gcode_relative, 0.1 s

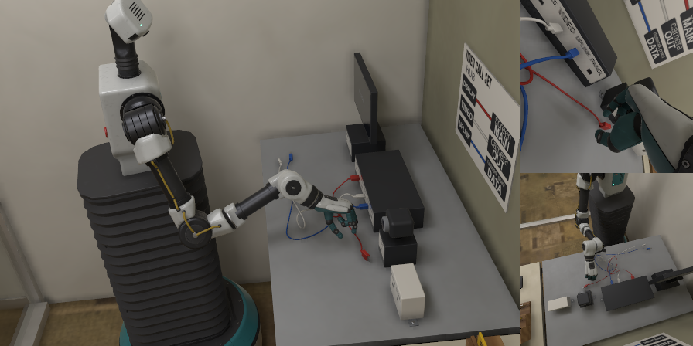R 527 -408 57, 17 -36 -92, 98 -5 20, 14, tips 15 27 124, 15 67 125, 7 44 74, -10 40 66, -21 39 59. Base. Camera 99 -1639 1192, 13 81 -57, 97 -22 -10

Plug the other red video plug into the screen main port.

G91 G1 X-1.1 Y-3.3 Z-1.5 A-5.5 B1.6 C3.1 S14.2
